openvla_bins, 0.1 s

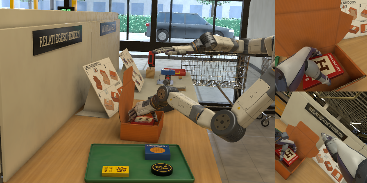R 157 -122 1711, -50 86 13, -86 -47 -21, 29, tips 56 104 74, 27 144 97, 4 153 102, -18 145 98, -40 123 85. L 28 124 1633, 1 70 71, 98 13 -15, 91, tips 16 10 124, 21 -92 126, 4 -99 126, -12 -99 122, -28 -106 101. Base. Camera 538, 3 -98 -22

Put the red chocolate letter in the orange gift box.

128 128 128 128 128 128 79 128 128 128 128 128 128 128 128 128 128 128 128 128 128 128 128 136 130 128 128 128 202 128 128 128 128 128 128 128 128 128 128 128 128 128 128 128 128 128 128
